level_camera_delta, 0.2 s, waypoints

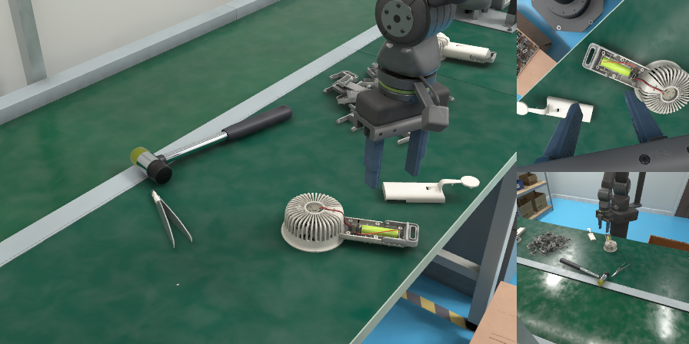R 176 481 709, 0 100 0, -90 0 -44, 56. Camera 573, 0 56 83, 100 1 0

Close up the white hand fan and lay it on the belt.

R519499526499586499500
